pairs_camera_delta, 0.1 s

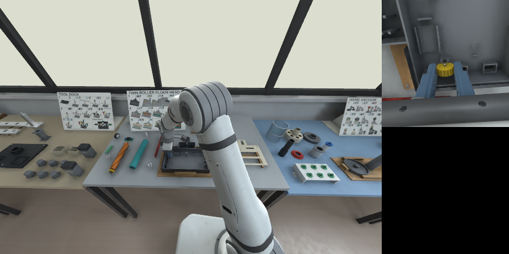R -126 156 771, -3 75 67, -2 67 -75, 25. Base. Camera 678, 0 -75 -66

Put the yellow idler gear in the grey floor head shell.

position x=-1 y=+6 z=+6 rotation rx=+0.0 ry=+0.7 rz=-0.8 grip=-5
